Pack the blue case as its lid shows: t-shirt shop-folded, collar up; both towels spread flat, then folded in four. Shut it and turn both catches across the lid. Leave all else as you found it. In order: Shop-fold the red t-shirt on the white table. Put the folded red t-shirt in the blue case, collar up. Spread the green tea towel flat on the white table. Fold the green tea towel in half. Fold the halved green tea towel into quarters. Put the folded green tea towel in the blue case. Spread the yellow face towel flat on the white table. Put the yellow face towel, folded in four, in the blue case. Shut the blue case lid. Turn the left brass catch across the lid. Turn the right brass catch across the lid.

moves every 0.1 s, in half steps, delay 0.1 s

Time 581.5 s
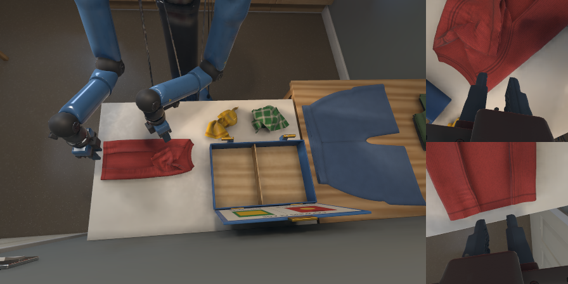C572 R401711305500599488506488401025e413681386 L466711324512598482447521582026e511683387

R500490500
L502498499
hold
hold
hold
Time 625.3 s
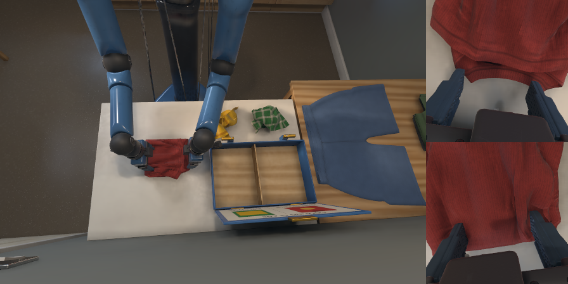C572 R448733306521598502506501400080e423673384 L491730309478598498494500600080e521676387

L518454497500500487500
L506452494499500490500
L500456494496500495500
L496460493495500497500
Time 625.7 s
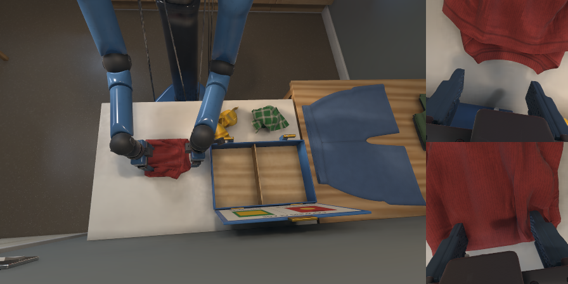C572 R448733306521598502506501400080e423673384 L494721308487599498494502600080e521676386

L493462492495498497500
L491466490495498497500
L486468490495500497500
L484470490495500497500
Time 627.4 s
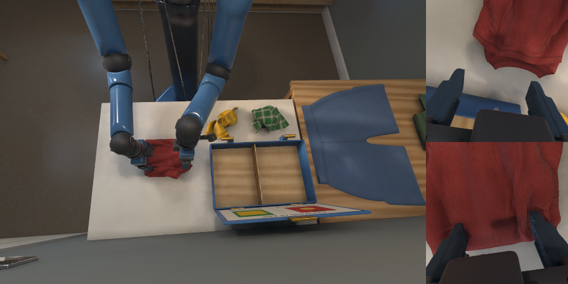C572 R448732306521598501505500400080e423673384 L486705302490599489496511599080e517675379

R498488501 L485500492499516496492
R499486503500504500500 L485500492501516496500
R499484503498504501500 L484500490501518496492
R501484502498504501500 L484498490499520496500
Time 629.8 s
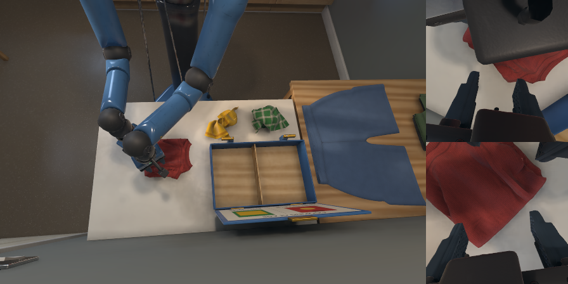C572 R445716312524596486443502418080e420676397 L459706294506600496584497554045e498664361

R497496511501532496500 L479504500503518497500
R497494511502532493500 L479506500503518495500
R495494512502530493500 L481506500503516495500
R495494510501530496500 L481506500505516496500
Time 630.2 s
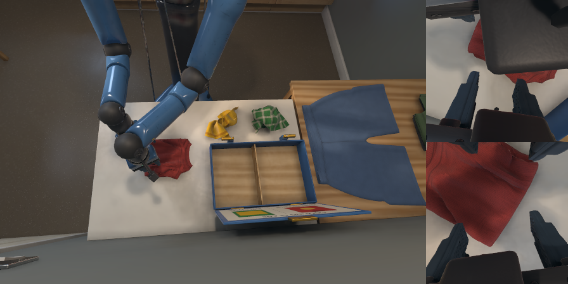C572 R444715314524595481425506434080e419677402 L454708294509600497590493542045e495661359

R497496509501528496500 L481504500505516496500
R497498511503528495500 L483504499503516497500
R495496512503526495500 L485506500501516497500
R495496512501524496500 L485506500501514497500
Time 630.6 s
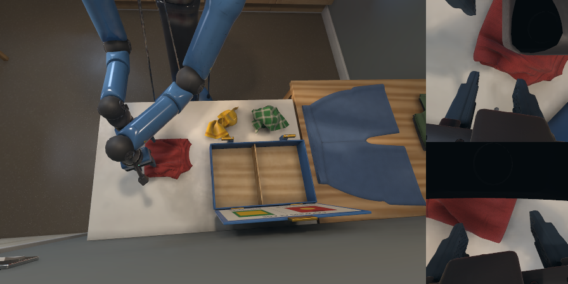C572 R444714316523594477412510453080e419678407 L450709294512599500595489530045e491659357

R497498511501524496500 L485506500503512497500
R497498509501524496500 L487506500503512497500
R497498509501522497500 L489506499503512497500
R497498509501520497500 L489506499501512497500
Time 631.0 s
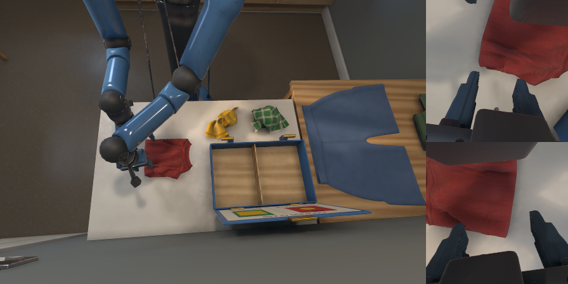C572 R443713319522594473406513470080e418678411 L447710294514599500597486520045e488656356

R497500509501518497500 L489504499501510497500
R497500509501516497500 L490502501501510497500
R498498507501516496500 L492502500501508497500
R498498507501514497500 L494504500502508499500
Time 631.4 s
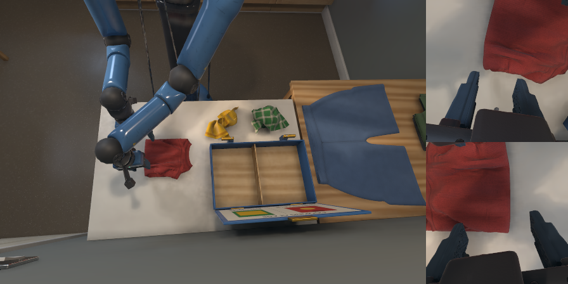C572 R442713321519594471402515484080e417678414 L444711293516599500598484512045e486654355

R498500507501512497500 L494504500502506499500
R499500504499510498500 L494502500502506499500
R499500503
hold
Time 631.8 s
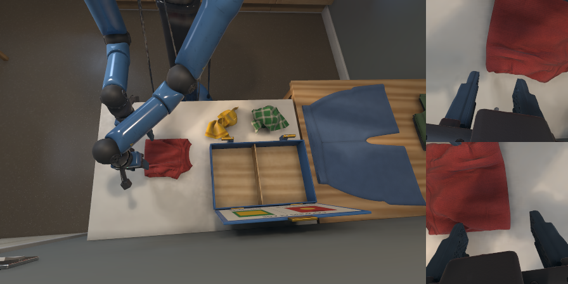C572 R441713322519593470402517494080e417678416 L443712293517599501598483507045e484653354

hold
hold
R500504500 L503506501
R500516500e501518497 L501518502e501520502
R500530500e501536497 L500530500e500534500
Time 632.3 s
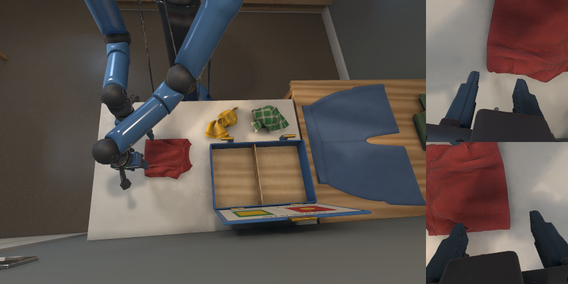C572 R441713322518593469402517494080e417678416 L443713293517599501598483506045e485653354

R500534500e501540497 L500534500e498540501
R500526500e499530498 L499526498e500528500
R500512500
hold
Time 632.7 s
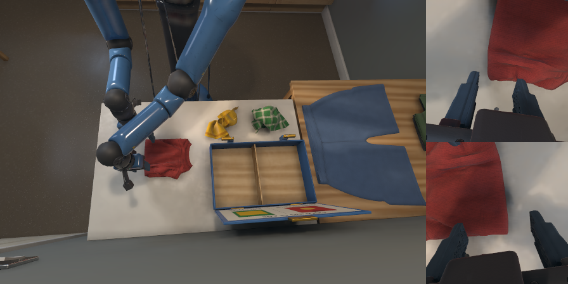C572 R441720322518593469402517494080e417685416 L443720293517599501598483506045e485660354

R503500501
hold
hold
R500504500502500499492 L500506500
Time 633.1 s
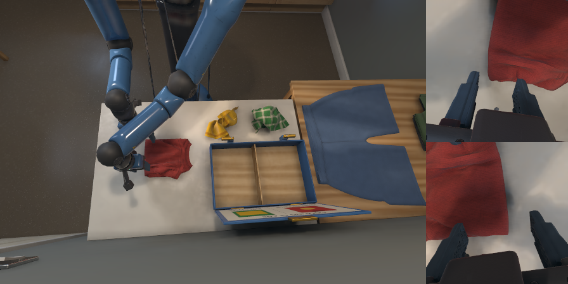C572 R442720322518593469402517494080e417685416 L443720293517599501598483506045e484660354

R500510500 L503512501
R503514501503500501500 L503518503
R503518501504500501500 L505520503499500498500
R503520501504500501500 L504522501
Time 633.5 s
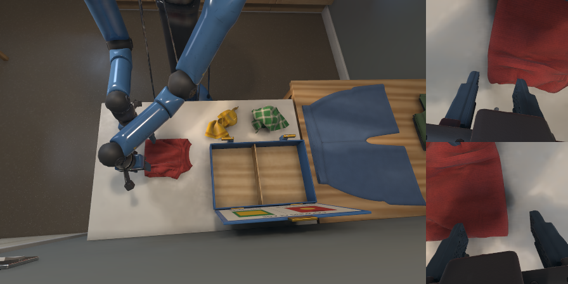C572 R442722322518594471402517494079e417685416 L443722294517599501598483506045e485661354

R503524501504500501492 L503526501
R504524501504500499500 L503528501
R504524501504500499492 L505526503
R503522501504500501500 L504524501
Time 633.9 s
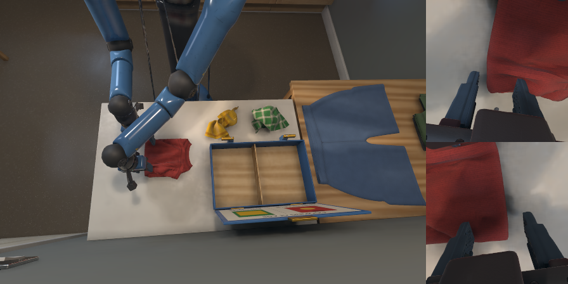C572 R442727322518595474402518494064e417685415 L444728294518598501598482506045e485661354

R503520501504500501492 L503522501
R503514501 L503516501
R503512501502500499497 L503512501500502500500
hold
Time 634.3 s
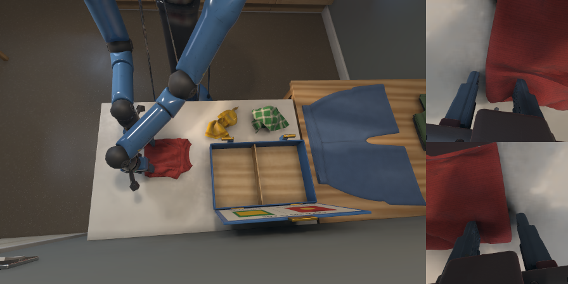C572 R443732322518595477402518495048e417685414 L445733294518598501598482506045e485661354

L500502500
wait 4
R500502500
L500502500
R499504498
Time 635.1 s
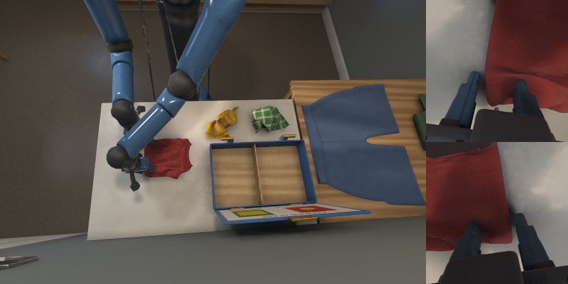C572 R443733322518596477402518495045e417685414 L445734294518598501598482505045e485661354

R501504497
hold
hold
hold
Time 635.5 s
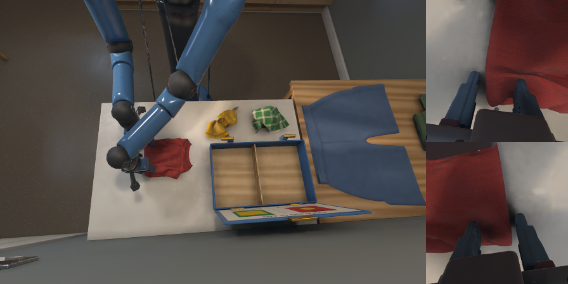C572 R443733322519596477402518495045e417685414 L445734294518598501598482506045e485660354

hold
R500500500500500500492 L503500501500500500492
R503500501 L504500501
R506500500 L506502500
R509500501501500502492 L508500500
R511502501 L511500501
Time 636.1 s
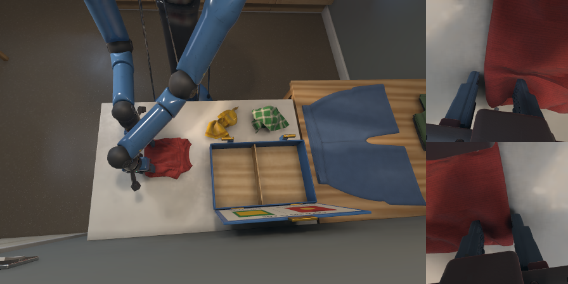C572 R444733322519596477402518495037e417685414 L446734294518598501598482505042e485661354

R511502501500498500492 L511500501500500500492
R511502501 L511502501
R511504501500500500492 L511504501500500500492
R510504499 L509504501
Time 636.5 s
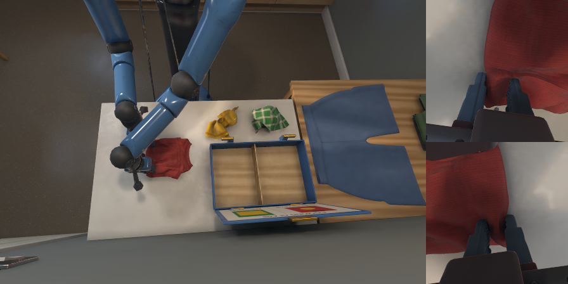C572 R446733322518596477402517494023e418685413 L448734294518598501598482505029e487663355

R506504500500500500493 L506502500500500500492
R504504501
R503504501500500500496 L504504499500500500494
hold
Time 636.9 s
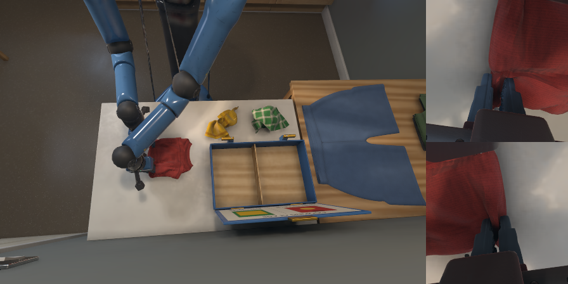C572 R447733322518596477402517495010e418685413 L449734295518598501598482506015e488663356

L502504499500500500496
R500504500
R500504500502500499497
hold
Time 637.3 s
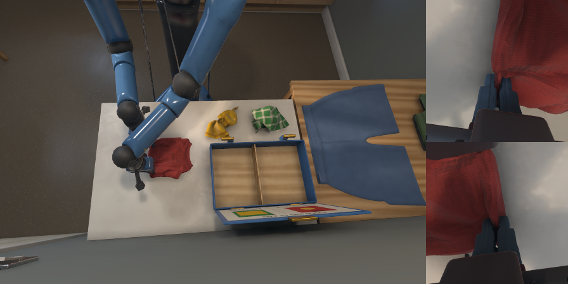C572 R448733322518596477402517495008e418685413 L449734294518598500598482506008e488664356

L503506501500500500497
hold
hold
hold
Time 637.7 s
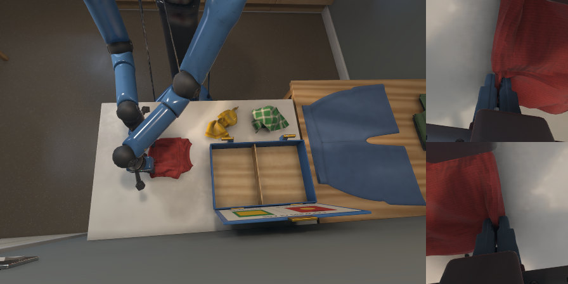C572 R448733322518596477402518495007e418685413 L449734295518598500598482506007e488664356

L500506500
R500502500 L500504500
R503494501501500502500 L503492501501500502500
R504482501499500503500 L504480501501500504500
R507470502499500504500 L508468500501500504500
R511462503500500506500 L511458501502500506500
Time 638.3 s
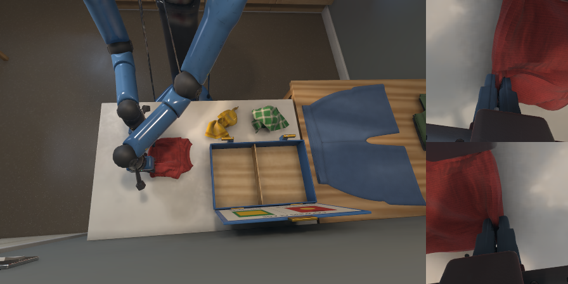C572 R448731322517596477401516495007e418685412 L450731295516599501599484506007e489665357

R518458503498500507500 L518456503500500506500
R521458502498500507500 L524456503500500506500
R528460502500500506500 L528460502500500508500
R532466501500500506500 L530466501500500508500
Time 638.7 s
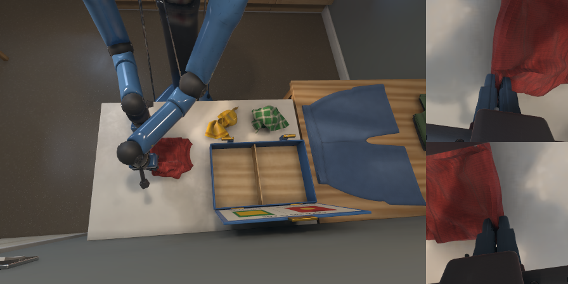C572 R452721323512596476401511494007e419685410 L454721295511599501599489506007e494668359

R530474501500500506500 L528476502
R523482501 L523482501501500504500
R511490501501500502500
L503498501500500500500
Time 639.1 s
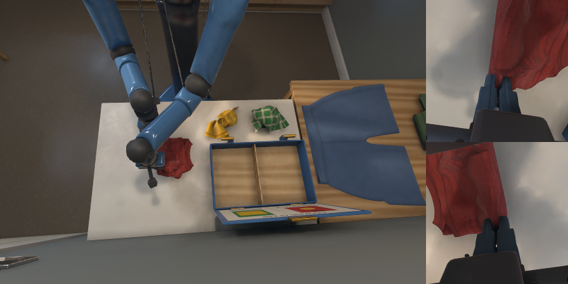C572 R458716323509597476400507495007e421685406 L460716295507600501600493506007e498671361

R500500500
hold
hold
R500498500 L502498499
R500492500 L502492499
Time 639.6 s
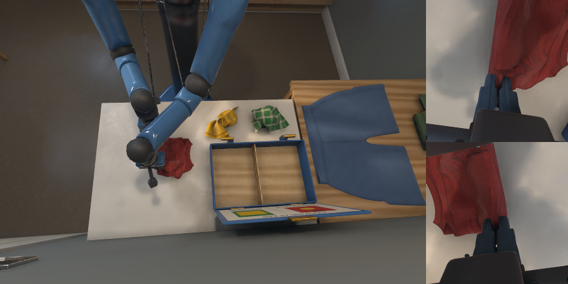C572 R458716323508597476400507494007e421685406 L460716295507600501600493506007e498671361

R500482500e500482500 L500482500e500484500
R500470500e500466500 L498470501e501466502
R501458502e500458500 L498458501e500458500
R501450502e501460497 L501450502e500460500
